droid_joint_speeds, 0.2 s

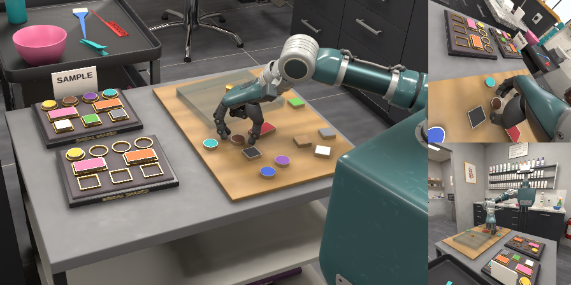R joints 44 55 -45 102 60 -63 12, 574 -216 31, -1 0 -100, 91 41 -1, 43, tips 15 18 124, 24 75 125, 6 76 125, -10 40 66, -21 40 59. Torso joints 646. Camera -156 518 734, 60 -55 -57, -66 -75 4

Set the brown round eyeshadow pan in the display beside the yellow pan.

[-0.04, 0.00, -0.01, -0.01, -0.03, 0.05, 0.00, 0.56, 0.000, 0.000, 0.000, 0.000, 0.000, 0.000, 0.000, 0.000, 0.000, 0.000, 0.000, 0.000, 0.000, 0.000, 0.000, 0.000]
